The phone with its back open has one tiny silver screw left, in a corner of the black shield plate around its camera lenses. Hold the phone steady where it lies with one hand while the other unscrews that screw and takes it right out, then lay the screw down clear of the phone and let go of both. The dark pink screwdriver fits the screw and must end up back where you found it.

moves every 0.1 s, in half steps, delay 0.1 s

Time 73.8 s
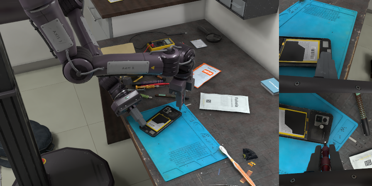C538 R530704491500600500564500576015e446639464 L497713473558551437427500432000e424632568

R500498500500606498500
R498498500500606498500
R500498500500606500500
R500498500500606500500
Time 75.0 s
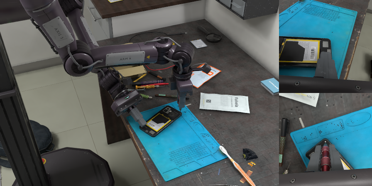C538 R531704491500600501505501400015e447637474 L497713473558551437427500432000e424632568

hold
hold
hold
hold
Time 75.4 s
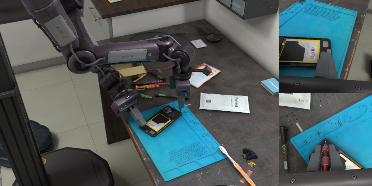C538 R531705491500600500502500400015e447637474 L497713473558551437427500432000e424632568

R498502500
R496506500
R498506500
R498504500
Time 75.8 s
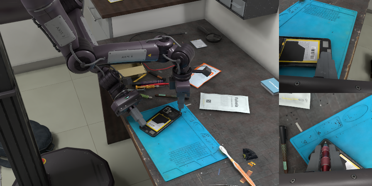C538 R531706491500600500502500400015e447637475 L497713473558551437427500432000e424632568

hold
hold
R500502498 L496512504
R502502496
hold
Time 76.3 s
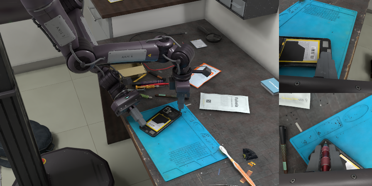C538 R531706491500600500502500400015e447637475 L497713473558551437427500432000e424632568

hold
R498502498 L496510504
R498502500
hold
hold
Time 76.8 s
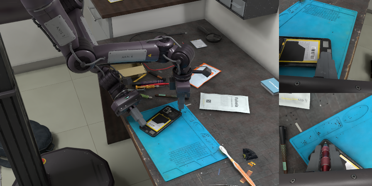C538 R531706491500600500502500400015e447637475 L497713473558551437427500432000e424632568

R498502498502480500500
R498504500500442500500
R498506500500416498500
R498506500500406498500
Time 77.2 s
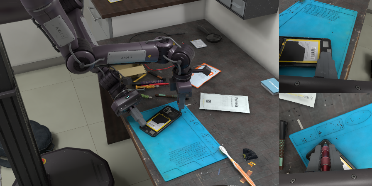C538 R531706491500600500530500405015e446638472 L497713473558551437427500432000e424632568

R498506500500404500500
R498506500500404500500 L496510504
R498508500500406500500
R498508500500406500500
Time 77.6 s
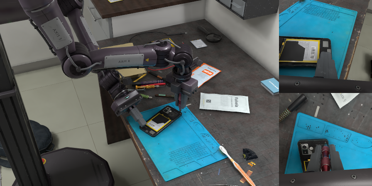C538 R531706490500600500585500447015e445639469 L497713473558551437427500432000e424632568

R496508500500404500500
R496506502500404500500
R496506502500404500500
R496506502500404500500
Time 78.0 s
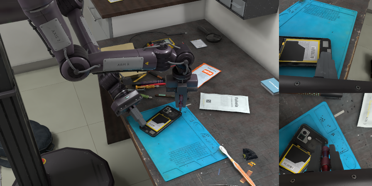C538 R531706490500600499599500515015e444639466 L497713473558551437427500432000e424632568

R496506500502404500500
R496506500502404500500
R496506500500404500500
R496504502498404500500
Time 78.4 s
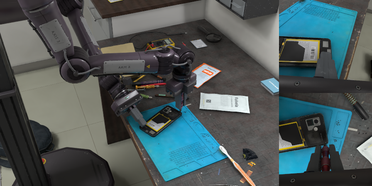C538 R531706490501600500564499577015e446639463 L497713473558551437427500432000e424632568

R496504500500404502500
R496504500500404502500
R496504500500404500500
R496504500500404500500
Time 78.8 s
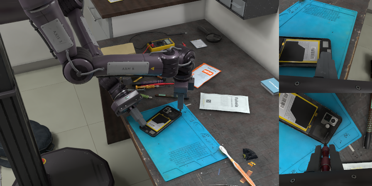C538 R531706490500600500498500600015e449638461 L497713473558551437427500432000e424632568

R496504500500404500500
R496504500500404500500
R496504500500406500500
R496504500498406500500
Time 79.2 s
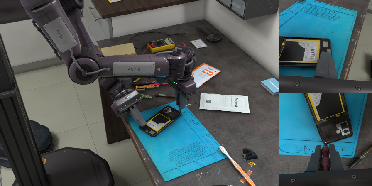C538 R531706490501600500433500574015e455636457 L497713473558551437427500432000e424632568

R496504500498404500500
R496504500500404500500
R498504500500404500500
R498504500500404500500
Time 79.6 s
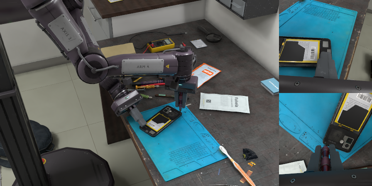C538 R531706490501600500401501512015e462632452 L497713473558551437427500432000e424632568

R498504500500404500500
R498504500500406500500
R498504500500406500500
R498504500500404498500
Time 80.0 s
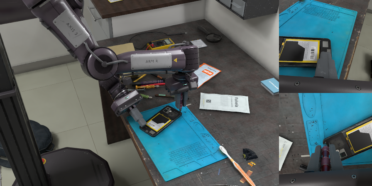C538 R531706490500600500417500445015e469626447 L497713473558551437427500432000e424632568

R498504500500404498500
R498506500500404498500
R498506502500404500500
R498506502500404500500
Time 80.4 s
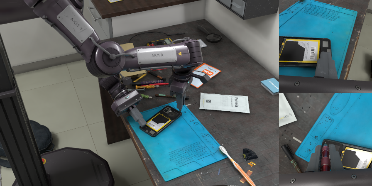C538 R531706490500600500474500403015e474622444 L497713473558551437427500432000e424632568

R498506502500404498500
R498506502500406498500
R496506502500406498500
R498506502500422500500
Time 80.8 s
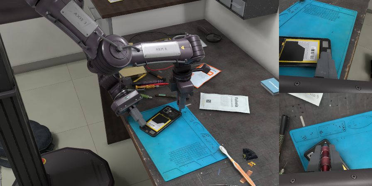C538 R531706490500600500543500410015e478617442 L497713473558551437427500432000e424632568

R498506502500458500500
hold
hold
R498502502
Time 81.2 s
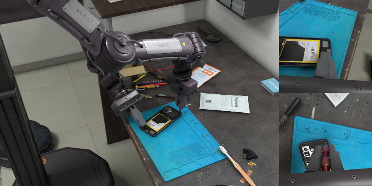C538 R531706490500600499565499424015e479616442 L497713473558551437427500432000e424632568

R498500502
R498498502
R498494502
R498490502
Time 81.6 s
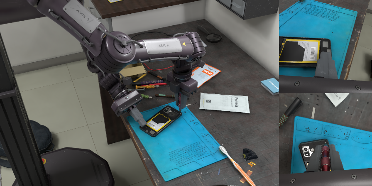C538 R531706490500600499566500424015e479616442 L497713473558551437427500432000e424632568

R498488500
hold
hold
hold
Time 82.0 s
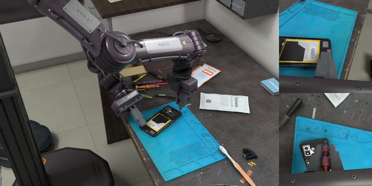C538 R531704490500600500566500424015e479616441 L497713473558551437427500432000e424632568

R496500500
R496504498
hold
R498504500
hold
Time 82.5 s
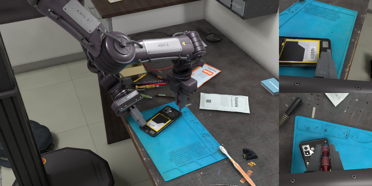C538 R531705490500600500566500425015e478616441 L497713473558551437427500432000e424632568

R498502502
R498500500
R498496500
R498494500
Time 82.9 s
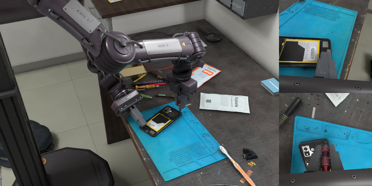C538 R531706490500600500566500425015e478616441 L497713473558551437427500432000e424632568

R498492500
R498492500
R498492500
hold
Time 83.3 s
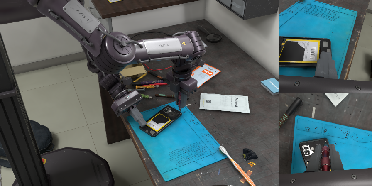C538 R531705490500600500566500424015e478616441 L497713473558551437427500432000e424632568

hold
hold
R498498500502546500500
R498498500502592500500
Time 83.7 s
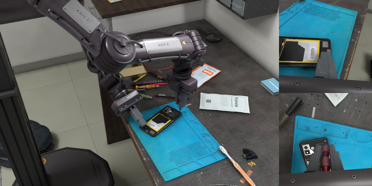C538 R531704490500600500554500416015e478616441 L497713473558551437427500432000e424632568

R496500500500606500500e481524514
R498500500498606500500
R496500500500606500500
R498498500500608500500
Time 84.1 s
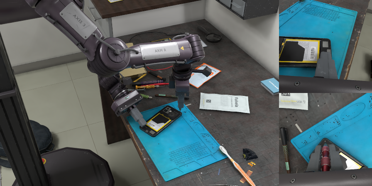C538 R531704490500600500476500403015e474621443 L497713473558551437427500432000e424632568

R496498500500608500500
R498498500500606500500
R496498500500606500500e478522522
R498498500500608500500
